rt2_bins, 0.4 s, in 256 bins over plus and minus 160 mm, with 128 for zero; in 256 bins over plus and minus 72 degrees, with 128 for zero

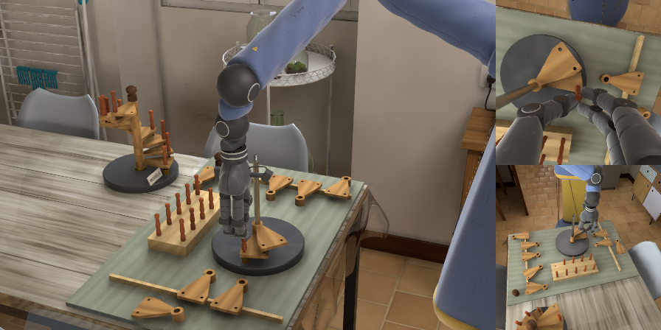R 676 67 880, -4 1 -100, -34 94 2, 2, tips 0 -14 176, 15 13 179, -15 9 177. Base. Camera -166 1087 1735, 55 -69 -46, -79 -61 -3

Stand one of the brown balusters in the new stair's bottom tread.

0 127 128 123 128 128 128 255 128 128 128 128 128 128 128 128 128 128 128 128
